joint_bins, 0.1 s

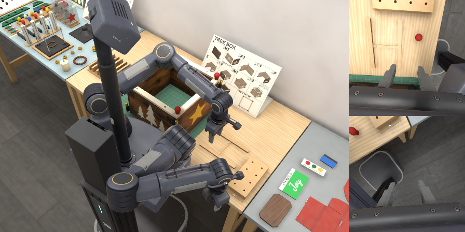R joints 6 -68 -55 138 -64 82 -9, -7 -409 200, 1 1 -100, -50 -87 -1, 49. L joints -36 80 55 75 -64 80 1, 275 -264 182, 0 1 -100, -99 15 0, 47. Torso joints 586. Base. Camera -523 -569 1313, 54 35 -77, 56 -83 1

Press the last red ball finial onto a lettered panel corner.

134 128 115 123 122 120 116 113 120 139 125 120 125 123 130 108 129 128 128 128
